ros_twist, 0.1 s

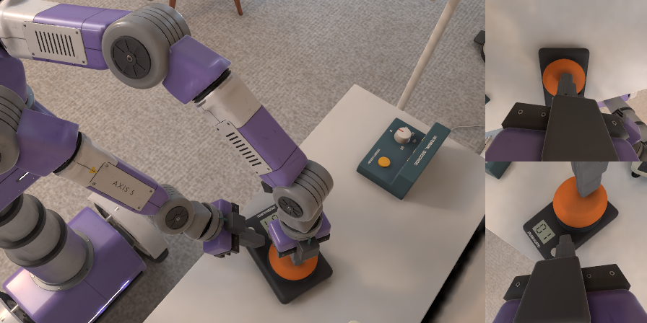R 527 285 52, 52 43 -74, 64 -77 0, 0. L 613 297 97, 12 -7 -99, -50 -87 0, 0. Camera 704 37 908, -32 38 -87, 77 63 -1

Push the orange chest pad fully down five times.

right_twist: {linear: {x: 0.000, y: 0.000, z: 0.000}, angular: {x: 0.00, y: 0.00, z: 0.00}}
right_gripper: {position: 0.000}
left_twist: {linear: {x: 0.000, y: 0.000, z: -0.028}, angular: {x: 0.00, y: 0.00, z: 0.00}}
left_gripper: {position: 0.000}
